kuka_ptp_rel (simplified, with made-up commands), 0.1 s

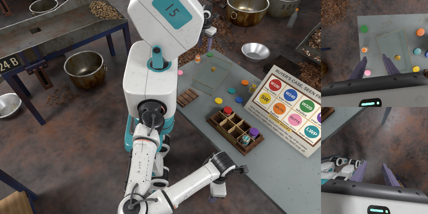R joints 75 97 -69 131 -85 93 34, 291 -400 178, 0 0 -100, 0 -100 0, 57. L joints 99 102 -92 114 -94 94 -121, 322 527 179, 7 8 -99, 74 -68 0, 60. Torso joints 403. Base. Camera 137 -712 1109, -6 62 -78, 100 6 -3

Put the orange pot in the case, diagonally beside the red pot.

L: PTP_REL {A1 -1.01, A2 0.43, A3 -2.31, A4 -2.78, A5 -0.02, A6 -2.65, A7 -0.79}
